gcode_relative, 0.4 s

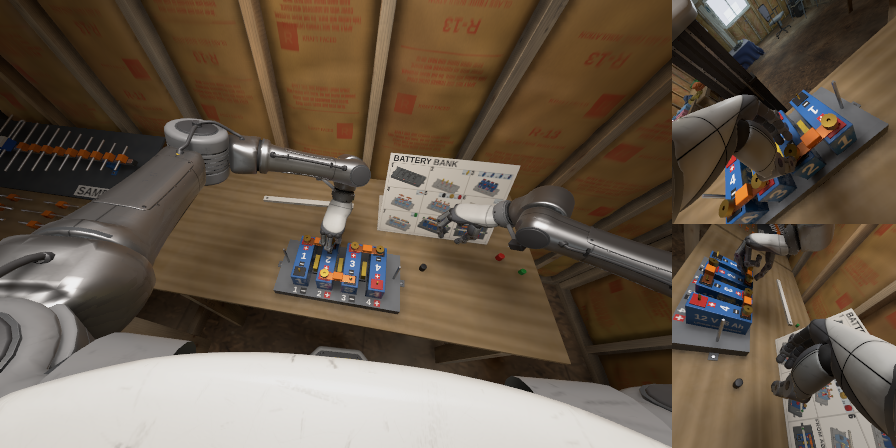R 505 -301 193, 1 0 -100, 55 83 1, 29, tips 15 28 134, 26 73 135, 7 73 135, -11 44 71. L 494 55 141, 0 0 -100, 97 -23 0, 26, tips 15 -29 133, 26 -70 135, 8 -73 135, -11 -46 61. Base. Head 5 55. Camera 128 3 760, 57 6 -82, 9 -100 0

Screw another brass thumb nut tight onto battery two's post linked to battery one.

T1 G91 G1 X0.1 Y0.3 Z0.0 A0.0 B0.0 C0.0 S28.5
T2 G91 G1 X0.4 Y0.1 Z-0.1 A0.5 B-0.3 C47.2 S26.7
T2 M100 (thumb) -0.3 -0.1 1.0
T2 M100 (index) 0.0 -1.0 0.0
T2 M100 (middle) -1.0 0.1 0.0
T2 M100 (ring) 0.1 1.1 5.6
